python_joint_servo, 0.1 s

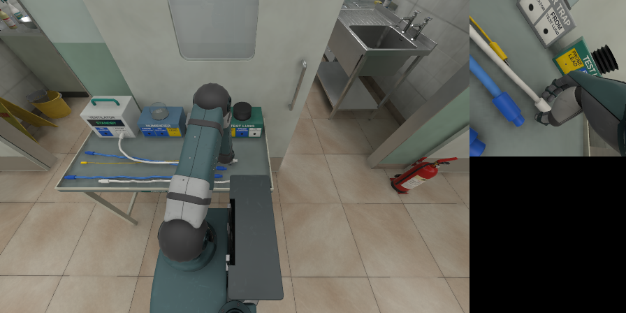R joints 101 58 116 -33 -18, -34 -494 21, -19 -2 -98, 5 -100 1, 34, tips 15 22 125, 24 72 126, 7 71 125. Torso joints 763. Base. Head -90 54. Camera -60 100 885, 0 -58 -81, -100 0 0
arm.servo_j([1.766, 1.010, 2.019, -0.568, -0.314])
arm.gripper.move(0.034)
arm.move_thumb(0.015, 0.022, 0.125)
arm.move_index(0.024, 0.072, 0.126)
arm.move_middle(0.007, 0.071, 0.125)
torso.move(0.763)
base.move(0.000, 0.000, 0.000)
head.move(-1.570, 0.949)

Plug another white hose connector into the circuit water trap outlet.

arm.servo_j([1.767, 1.026, 2.010, -0.576, -0.314])
arm.gripper.move(0.023)
arm.move_thumb(0.015, 0.028, 0.125)
arm.move_index(0.024, 0.066, 0.126)
arm.move_middle(0.007, 0.066, 0.125)
head.move(-1.567, 0.949)
